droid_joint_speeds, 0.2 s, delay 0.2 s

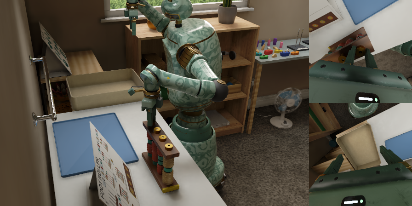R joints 142 31 -81 110 -94 130 -140, 351 -101 411, 1 0 -100, -1 100 0, 110. L joints 132 103 -103 109 141 -137 -151, 341 550 201, 0 0 -100, -49 -87 0, 28. Torso joints 234. Base. Camera 522 1743 933, -14 -87 -47, -99 16 1

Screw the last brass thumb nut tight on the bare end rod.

[0.00, 0.00, 0.00, 0.00, 0.00, 0.00, 0.00, 0.00, 0.00, 0.00, 0.00, 0.00, 0.00, 0.00, 0.00, 0.62, 0.000, 0.000, 0.000, 0.00]
